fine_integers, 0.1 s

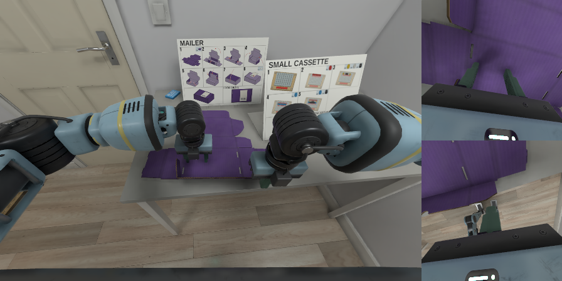R 391 -153 70, 0 -1 -100, 0 -100 1, 0. L 513 50 16, 11 0 -99, 1 -100 0, 56. Base. Camera 215 0 449, 67 0 -74, 0 -100 0
39148,-15255,7043,31353,39,-36,0,51313,5044,1561,31345,163,1754,5635,0,0,0

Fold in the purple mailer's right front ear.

39369,-15261,6975,31356,37,-67,0,51313,5042,198,31261,157,1687,5610,-17,2,1
